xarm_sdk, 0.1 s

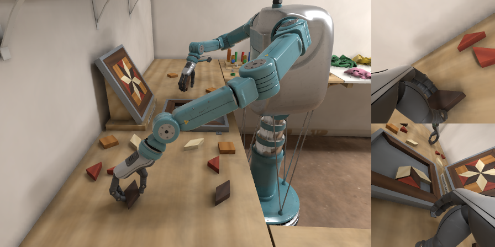R 445 -161 70, 1 0 -100, 53 85 1, 68, tips 15 6 124, 21 88 125, 4 88 125. L 571 617 30, 1 0 -100, -90 -43 -1, 36, tips 15 -20 124, 21 -70 125, 4 -71 125. Base. Camera 390 1122 519, 5 -88 -47, -100 -5 0
right.set_servo_cartesian([445.3, -160.9, 70.2, 179.4, 0.5, 147.9])
right.set_gripper_position(600)
right.move_thumb(15.0, 5.6, 123.8)
right.move_index(21.0, 88.2, 125.2)
right.move_middle(4.3, 88.4, 124.9)
left.set_servo_cartesian([571.3, 617.4, 29.6, -179.7, -0.2, -64.5])
left.set_gripper_position(316)
left.move_thumb(15.1, -20.0, 124.3)
left.move_index(21.1, -70.5, 125.5)
left.move_middle(4.1, -71.0, 125.4)
base.move(0.0, 0.0, 0.0)

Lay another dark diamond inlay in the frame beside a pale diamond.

right.set_servo_cartesian([464.5, -223.2, 70.2, 179.8, 0.8, 131.9])
right.set_gripper_position(603)
right.move_thumb(15.0, 5.4, 123.8)
right.move_index(20.8, 88.5, 125.1)
right.move_middle(4.3, 88.7, 125.0)
left.set_servo_cartesian([568.8, 605.2, 52.6, -180.1, 0.0, -66.0])
left.set_gripper_position(184)
left.move_thumb(16.1, -33.5, 122.3)
left.move_index(20.9, -61.7, 123.1)
left.move_middle(4.2, -66.2, 124.3)
base.move(-0.2, -0.1, 0.0)
